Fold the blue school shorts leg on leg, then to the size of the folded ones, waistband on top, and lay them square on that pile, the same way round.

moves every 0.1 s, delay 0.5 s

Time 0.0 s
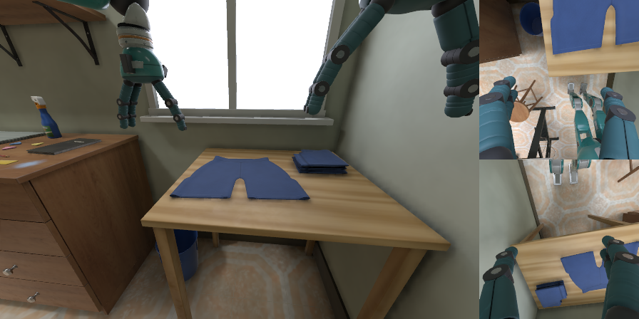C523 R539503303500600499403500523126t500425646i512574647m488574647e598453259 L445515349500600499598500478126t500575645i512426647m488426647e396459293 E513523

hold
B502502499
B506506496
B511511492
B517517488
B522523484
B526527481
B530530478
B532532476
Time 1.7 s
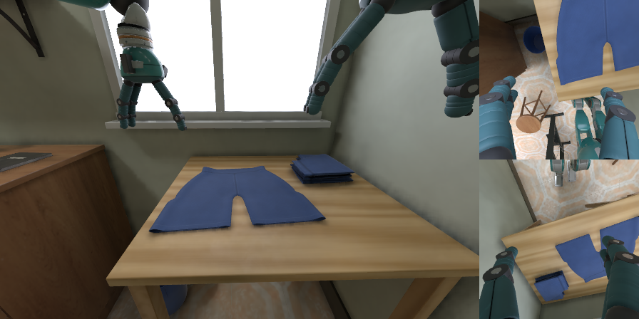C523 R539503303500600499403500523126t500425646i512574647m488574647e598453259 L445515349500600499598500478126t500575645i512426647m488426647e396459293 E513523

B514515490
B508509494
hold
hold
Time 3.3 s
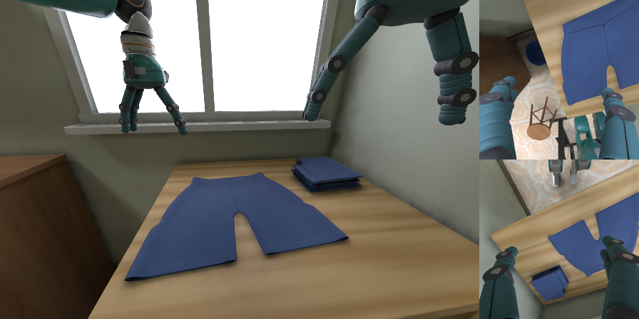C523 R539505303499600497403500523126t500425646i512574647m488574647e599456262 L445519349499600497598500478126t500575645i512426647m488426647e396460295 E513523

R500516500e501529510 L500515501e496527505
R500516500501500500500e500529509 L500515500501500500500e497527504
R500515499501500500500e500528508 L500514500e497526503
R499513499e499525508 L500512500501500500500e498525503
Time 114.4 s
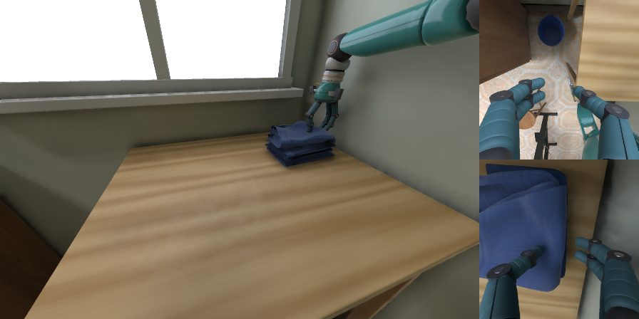C530 R569548391495600498592505538049t500467645i512533647m488532647e584478320 L407512279500600500596500528044t500531646i512470647m488470647e377443211 E472530

R492483496
R491486496
R492490497
R496495498
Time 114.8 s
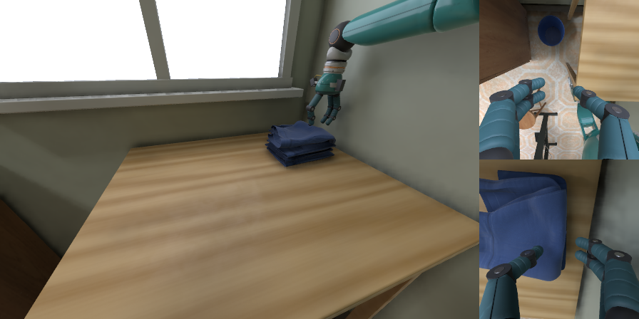C530 R568541391497600499593503538049t500466645i512533647m488533647e587474319 L407512279500600500596500528044t500531646i512470647m488470647e377443211 E472530

hold
R500500500
hold
R499500500500499500500
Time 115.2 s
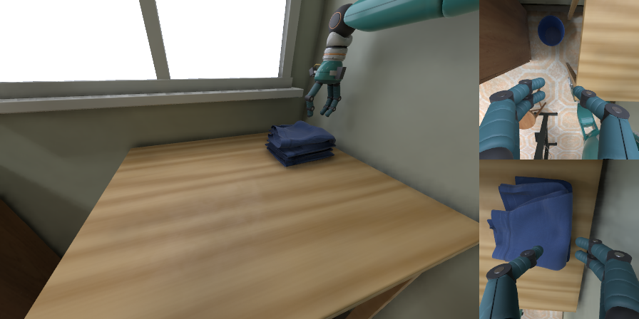C530 R565533390497600499593503538049t500466645i512533647m488533647e588470319 L407511279500600500596500528044t500531646i512470647m488470647e377443211 E472530

R498500499500497500500
R497500499500496500500
R496500499500495500500
R495500498500494500500
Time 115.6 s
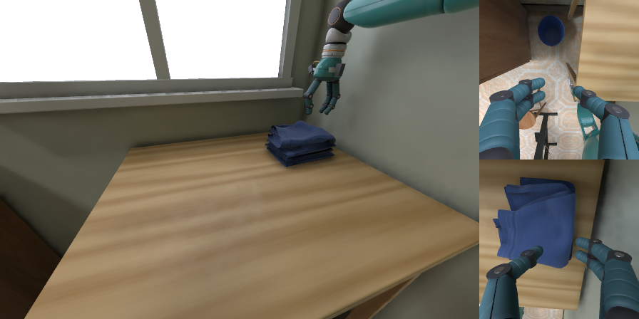C530 R563532389497600499593503538049t500466645i512533647m488533647e589470319 L407511279500600500596500528044t500531646i512470647m488470647e377443211 E472530

R494500498500494499500
R494500498500493499500
R492500497500492500500
R492500497500491500500t500501500i500499500m500499500
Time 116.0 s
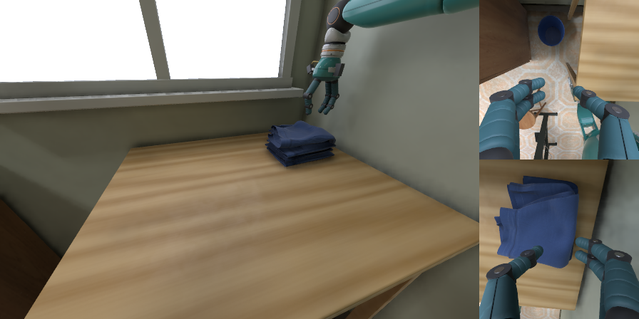C530 R563532389497600499591503542049t500466645i512533647m488533647e588470319 L407511279500600500596500528044t500531646i512470647m488470647e377443211 E472530

R491501497501490500500t500501500
R489501497501488500500t500500501
R489500496500487499500t500499500
R488500495500486499500t500501500i500499500
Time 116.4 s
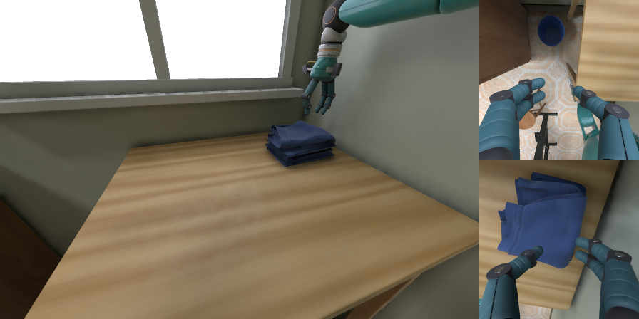C530 R560532388498600499586503551049t500466645i512533647m488533647e588470319 L407511279500600500596500528044t500531646i512470647m488470647e377443211 E472530

R488501495501485499500t500501500
R487501495501484500500m500499500
R486500495500483500500
R485501495500482499500t500501500
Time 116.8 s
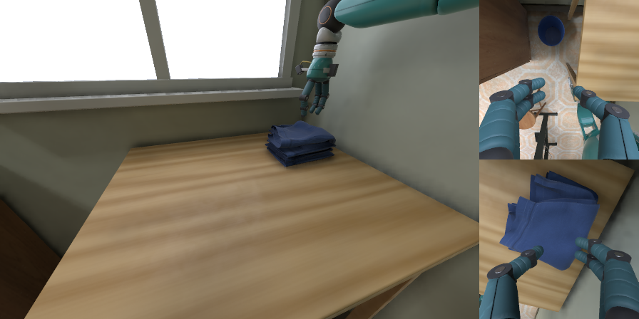C530 R555532386498600499575502566049t500467646i512532647m488532647e587470320 L407511279500600500596500528044t500531646i512470647m488470647e377443211 E472530

R484501495501482499500i500499500e496497502
R484501495501482500500
R484502494500482500500
R483504494500483500500i500499500m500499500
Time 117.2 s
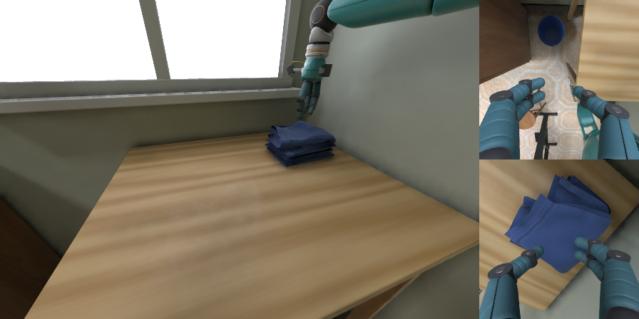C530 R550532385499600499560501580047t500467646i512532647m488532647e587471320 L407511279500600500596500528044t500531646i512470647m488470647e377443211 E472530

R482506494500484500500
R483508494500485500500
R485510495500485500500
R488511496500486500500m500499500
